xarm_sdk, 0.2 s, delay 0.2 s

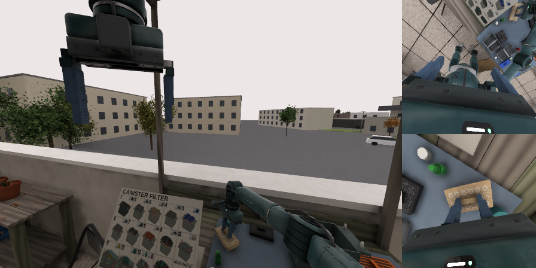R 613 -302 74, -3 17 -98, 99 14 0, 35. L 352 20 607, 0 0 -100, 0 -100 0, 110. Base. Camera 118 -27 607, 95 -29 -14, -29 -96 0
right.set_servo_cartesian([613.3, -302.0, 74.3, -179.9, -10.1, 98.0])
right.set_gripper_position(274)
left.set_servo_cartesian([352.2, 20.2, 606.6, 180.0, -0.1, 0.0])
left.set_gripper_position(850)
base.move(0.0, 0.0, 0.0)

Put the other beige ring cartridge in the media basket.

right.set_servo_cartesian([599.6, -326.5, 170.6, -180.1, -10.0, 94.4])
right.set_gripper_position(231)
left.set_servo_cartesian([351.8, 20.4, 606.7, 179.9, -0.1, 0.0])
base.move(-0.1, 0.1, 0.0)
